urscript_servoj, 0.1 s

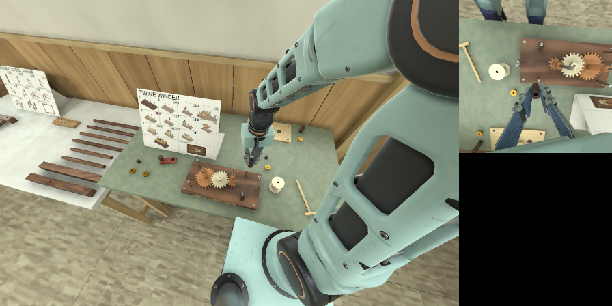R joints -35 9 -8 131 2 40 4, 332 159 166, 0 0 -100, -37 93 0, 20. Torso joints 386. Base. Camera -11 155 692, 55 16 -82, 27 -96 0
servoj([-0.6140, 0.1597, -0.1350, 2.2833, 0.0282, 0.7040, 0.0777])
rq_move(219)
set_torso([0.386])
set_base([0.000, 0.000, 0.0000])

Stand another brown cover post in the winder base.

servoj([-0.6265, 0.1705, -0.1197, 2.2962, 0.0409, 0.6782, 0.0866])
rq_move(254)
